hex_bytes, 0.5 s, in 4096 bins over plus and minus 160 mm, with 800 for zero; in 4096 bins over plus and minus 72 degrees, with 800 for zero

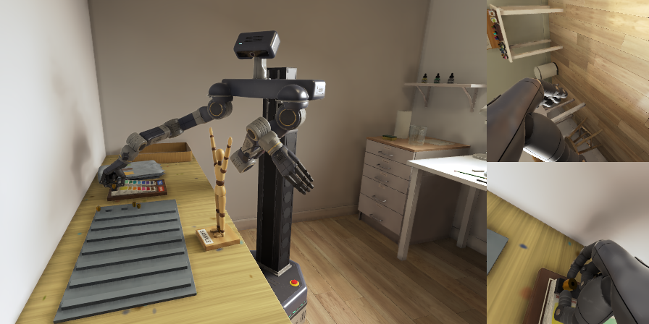R -579 483 1249, 0 100 0, -99 0 -12, 8, tips 17 30 106, 18 63 108, 7 43 64, -10 41 57, -22 40 52. L 205 347 994, 69 65 31, -15 -29 95, 96, tips 15 12 123, 21 -106 124, 4 -106 125, -13 -107 122, -28 -104 102. Base. Camera 533, 0 27 96, 100 -1 0

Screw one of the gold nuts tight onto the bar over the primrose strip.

7F780E80580F803330F257FB8367FD8007CC8008007FD8748017FE85F7FC7EE851800800800800800800000800800800800800800800800800800800800800800800800800800
